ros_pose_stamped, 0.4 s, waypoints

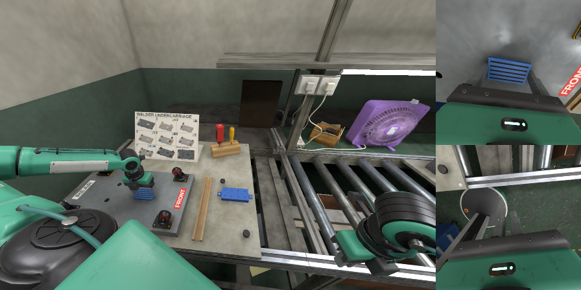R 382 -180 185, 0 0 -100, 51 -86 0, 13. L 298 544 56, 0 0 -100, 43 -90 0, 89. Base. Camera 114 32 642, 69 41 -59, 51 -86 0
right_pose: {position: {x: 0.3824, y: -0.1798, z: 0.1849}, orientation: {x: -0.965, y: -0.262, z: 0.001, w: 0.000}}
right_gripper: {position: 0.0129}
left_pose: {position: {x: 0.2976, y: 0.5435, z: 0.0562}, orientation: {x: -0.976, y: -0.219, z: -0.003, w: 0.002}}
left_gripper: {position: 0.0889}
base: {forward: 0.0000, left: 0.0000, turn_left: 0.000}

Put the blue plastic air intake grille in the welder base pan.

right_pose: {position: {x: 0.3829, y: -0.1801, z: 0.1855}, orientation: {x: -0.965, y: -0.262, z: 0.001, w: 0.000}}
left_pose: {position: {x: 0.2976, y: 0.5435, z: 0.0442}, orientation: {x: -0.977, y: -0.215, z: -0.003, w: 0.001}}
left_gripper: {position: 0.0784}
base: {forward: 0.0000, left: -0.0007, turn_left: 0.000}
